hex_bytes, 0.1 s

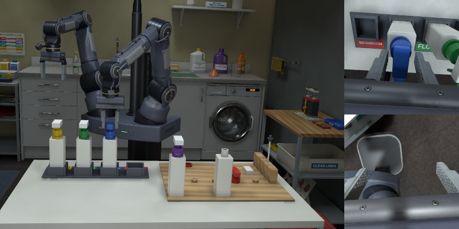R -553 279 1950, 0 100 0, -91 0 41, 110. L -232 419 1615, 0 100 0, -100 0 -8, 42. Base. Camera 635, 1 22 98, 100 -5 0

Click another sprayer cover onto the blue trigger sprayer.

8008008008008008000007FF7FF7B78008008009ED800800800
